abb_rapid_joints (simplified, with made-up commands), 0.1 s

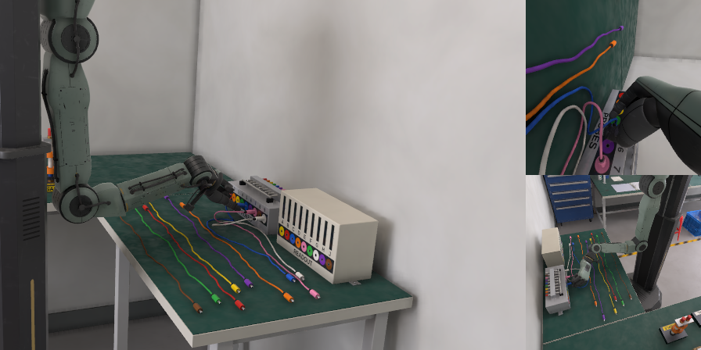R joints 23 -3 109 39 -57 -109, 616 -119 49, 69 -39 -60, 50 87 0, 7, tips 19 38 148, 21 75 151, 8 52 89, -13 48 79. Torso joints 640. Base. Camera -918 -1265 663, 80 54 -26, 58 -81 8
MoveAbsJ [23.4,-3.0,108.9,39.0,-57.1,-109.2], v10, fine, tool0;
g_MoveTo 7.0;
Set_thumb [19.0,37.6,148.3];
Set_index [21.0,75.3,150.6];
Set_middle [8.1,52.2,89.4];
Set_ring [-13.4,48.1,79.3];
Set_torso [639.5];
Set_base [0.0,0.0,0.0];

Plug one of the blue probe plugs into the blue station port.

MoveAbsJ [23.9,-3.0,109.3,39.3,-57.8,-109.3], v20, fine, tool0;
g_MoveTo 4.9;
Set_thumb [19.2,39.3,148.3];
Set_index [21.0,71.8,150.6];
Set_middle [8.1,52.3,89.5];
Set_ring [-13.4,48.4,79.0];
